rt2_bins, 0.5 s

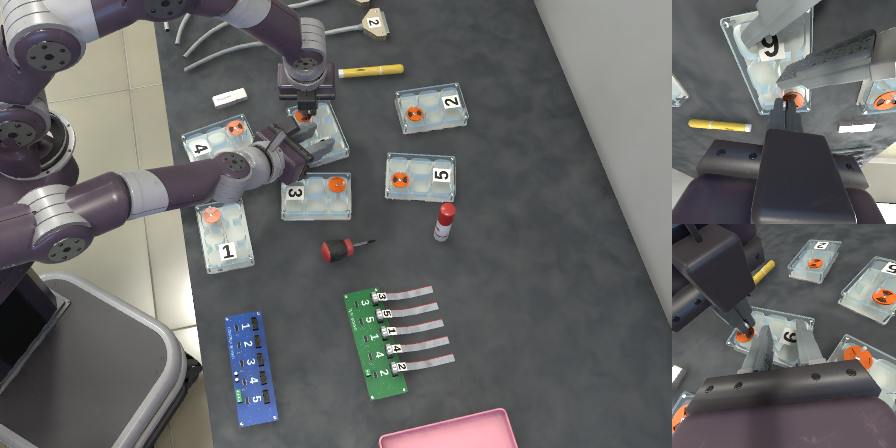R 388 494 843, 23 85 -47, 97 -26 0, 34. L 338 546 842, -8 15 -99, -86 -50 -1, 5. Camera 783 -156 2027, -22 39 -89, 87 49 1

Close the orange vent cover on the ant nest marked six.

0 128 128 128 128 128 128 163 121 130 128 128 128 128 235
